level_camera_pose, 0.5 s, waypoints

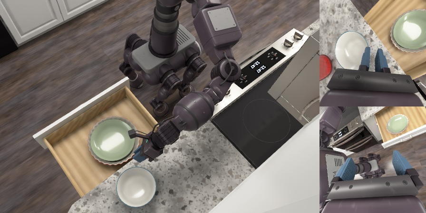R -278 765 973, 52 65 -55, -84 26 -48, 94. L -33 1089 332, -61 75 -26, 11 41 91, 16. Camera 1402, 4 89 45, 100 -4 0
R430691493552565445416526452094 L492772333439575474511541591016

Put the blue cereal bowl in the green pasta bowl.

R431691493552565445416526452094 L492775331440575473511541590016
